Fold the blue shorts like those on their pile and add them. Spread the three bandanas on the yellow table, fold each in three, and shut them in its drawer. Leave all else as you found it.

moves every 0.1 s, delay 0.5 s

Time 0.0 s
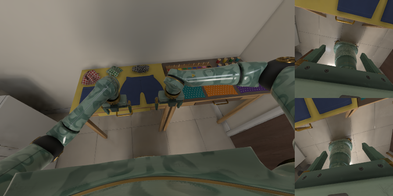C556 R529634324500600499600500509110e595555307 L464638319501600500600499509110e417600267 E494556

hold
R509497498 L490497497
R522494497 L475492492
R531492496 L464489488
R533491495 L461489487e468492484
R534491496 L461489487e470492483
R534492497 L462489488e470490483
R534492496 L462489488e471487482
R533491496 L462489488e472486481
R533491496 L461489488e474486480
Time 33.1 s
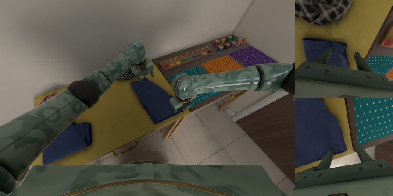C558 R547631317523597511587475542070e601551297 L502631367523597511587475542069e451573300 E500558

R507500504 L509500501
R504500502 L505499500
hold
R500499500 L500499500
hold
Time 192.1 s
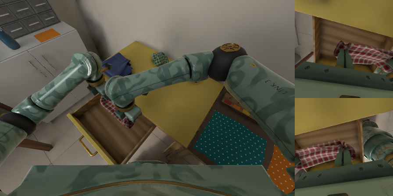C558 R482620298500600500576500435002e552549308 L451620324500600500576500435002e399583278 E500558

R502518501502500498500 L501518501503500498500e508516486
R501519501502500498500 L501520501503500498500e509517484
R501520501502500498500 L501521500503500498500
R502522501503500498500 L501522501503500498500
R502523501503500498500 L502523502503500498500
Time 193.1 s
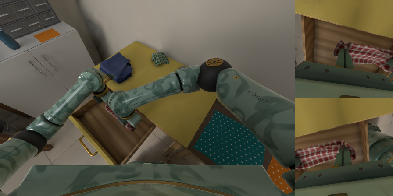C558 R483637299506600506576500435002e548558305 L452637325505600506576500435002e405596266 E500558

R504517503503500497500 L504517504503500497500
R504516504503500498500 L504515504503500498500
R505513505 L504513505
R506510506501500499500 L505511506501500499500
R506508505 L505508506501500499500
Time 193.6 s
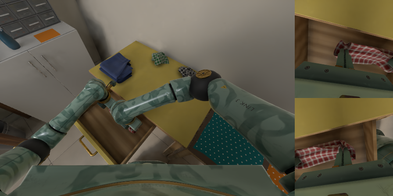C558 R484649300511599513576500435002e544565301 L453649327510599513576500435002e407600260 E500558

R505507504 L503506504
L502503502
hold
hold
hold
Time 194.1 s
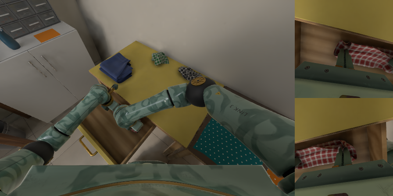C558 R487657303514598517576500435002e543570299 L456657329514598516576500435002e409602259 E500558

R500502499 L499502499
R500504498 L498504499
R500504497 L498504499
R500504498 L498504499
hold
R500502499500500500500
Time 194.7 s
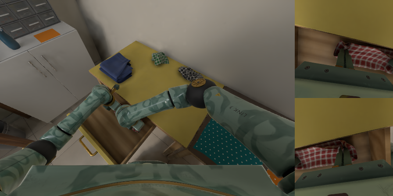C558 R488659304515598517576500435002e543571299 L457659331515597517576500435002e411602259 E500558

hold
hold
R501502498500500500510 L497503500500500500510
R502502497500500500509 L496503501500500500509
R503502497 L496503502
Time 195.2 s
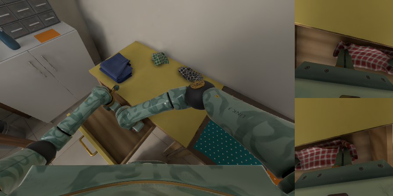C558 R487660304514597517576500435002e543572298 L456660331515597517576500435002e410602259 E500558

R503502498499500499505 L497503502500500501505
R503502497 L497503502
R503502497500500500508 L496503502499500500506
R503502498500500500500 L496503502
R503502499500500500506 L496502502500500500506
R504502498
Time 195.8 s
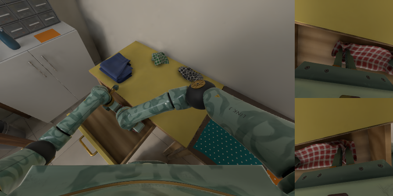C558 R488660303514597518576501435012e544572298 L455660331515597518576500435011e410602259 E500558

R504502498500500499506 L497502501500499500506
R504502498 L497502502
R504502498500500500505 L497502502500500500506
R504502497 L497502502
R504502497499500500506 L497502502500500501505
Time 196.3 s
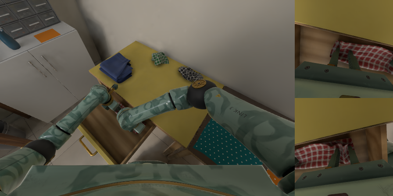C558 R489660302514597517576501435027e544572299 L454660332515597517576500435027e410602260 E500558

R503502497 L496502503
R503501498e506509496 L496501502
R502495497e514522490 L496495501500500500500
R500487497e519531484 L497487499
R499483498e517534479 L499482499
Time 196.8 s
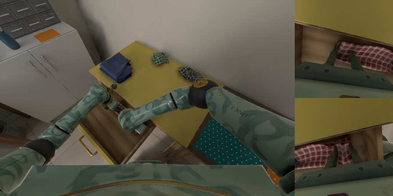C558 R491660301514597518576501435038e546572299 L453660333515597517576500435038e410601260 E500558

R500483499e512531477 L499483498e498499499
R501490500501500499500e506520485 L499489499
R501496500e502508494
hold
hold
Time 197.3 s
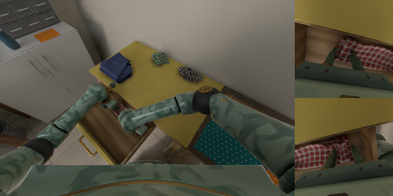C558 R491658299514598516576500435044e551579295 L451658333515597517576500435043e408601260 E500558

R498494498500498500500 L499494498
R495488496499496500500 L499488498500501501500
R493483495498495500500 L498484497499501501500
R494481496498494500500 L498482497499501501500
R494480496498493500500 L498480497499502501500
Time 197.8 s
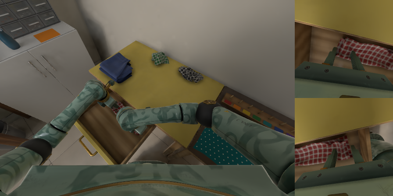C558 R491653299515597517576500435044e555588289 L451653333515597517576500435043e408600260 E500558

R495478496498493500500 L498479496498502502500
R495477496498492500500 L497478496498502502500
R496477497497491500500 L497477496499502501500
R497477498497491500500 L497476496499502501500
R498477498497490500500 L497476496498502502500
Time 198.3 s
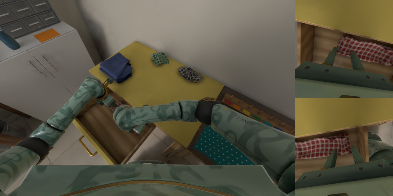C558 R489647297513598516581499441044e553585291 L450647332514598516575500434043e406599261 E500558

R500479498496491500500 L497477496498502502500
R501481500497492501500 L497477497498503502500
R506482504498495501500 L498478496498505499500e494491506
R512483507498498501500 L499480496499507495500
R519483512498500501500e522493505 L500481497499509493500
